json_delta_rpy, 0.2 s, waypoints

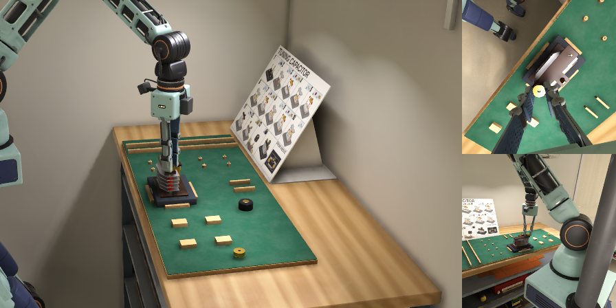R 432 -201 122, -1 0 -100, 74 68 0, 22. Base. Camera -244 -1776 851, 44 81 -38, 89 -46 3

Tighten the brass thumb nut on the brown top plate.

{"arm": {"position": {"x": 0.8, "y": -0.8, "z": 0.2}, "rotation": {"roll": -0.3, "pitch": -0.1, "yaw": 0.5}, "grip": 0.24}, "base": {"forward": -0.2, "left": 0.2, "turn_left": 0.0}}
